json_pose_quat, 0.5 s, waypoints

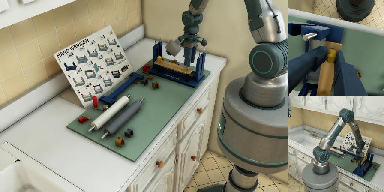R 347 -323 141, 1 0 -100, 43 90 0, 20. Base. Camera 289 936 852, 18 -78 -60, -98 -22 -2
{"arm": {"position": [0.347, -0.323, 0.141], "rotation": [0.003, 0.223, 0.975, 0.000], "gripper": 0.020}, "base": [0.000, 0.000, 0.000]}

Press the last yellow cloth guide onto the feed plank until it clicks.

{"arm": {"position": [0.348, -0.321, 0.138], "gripper": 0.010}}
